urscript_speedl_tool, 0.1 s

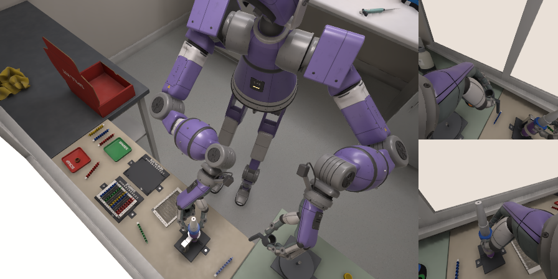R -15 774 206, 14 77 -62, -98 0 -22, 17, tips 15 25 124, 15 70 125, 6 45 63, -10 43 55. L 180 659 145, -65 75 -7, -10 0 99, 20, tips 15 -29 125, 21 -64 125, 4 -64 126, -12 -60 122. Base. Camera 1737, 3 83 55, 100 -4 0

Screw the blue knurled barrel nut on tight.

speedl(in_tool([0.000, 0.000, 0.000, 0.00, 0.00, 0.00]), a=5) # right
rq_move(248) # right
set_thumb([0.000, 0.026, -0.008]) # right
set_index([0.001, -0.021, -0.007]) # right
set_middle([0.000, 0.000, 0.000]) # right
set_ring([0.000, 0.000, 0.000]) # right
speedl(in_tool([0.000, 0.000, 0.000, 0.00, 0.00, 0.00]), a=5) # left
rq_move(241) # left
set_thumb([0.000, 0.000, 0.000]) # left
set_index([0.000, 0.000, 0.000]) # left
set_middle([0.000, 0.000, 0.000]) # left
set_ring([0.000, 0.000, 0.000]) # left
set_base([0.000, 0.000, 0.00])
